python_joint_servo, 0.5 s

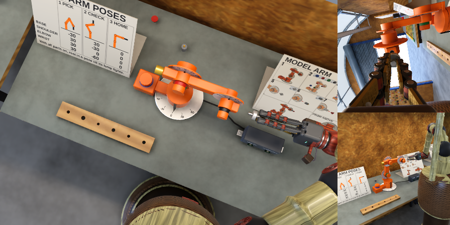R joints 38 60 19 75 53 107 -60, 532 -116 303, -4 100 0, -16 0 -99, 10. Torso joints 410. Base. Camera 264 101 1417, 16 6 -99, 37 -93 0
arm.servo_j([0.655, 1.039, 0.331, 1.315, 0.930, 1.859, -1.054])
arm.gripper.move(0.010)
torso.move(0.410)
base.move(0.000, 0.000, 0.000)

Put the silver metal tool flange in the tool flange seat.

arm.servo_j([0.643, 1.047, 0.339, 1.319, 0.957, 1.877, -1.058])
arm.gripper.move(0.000)
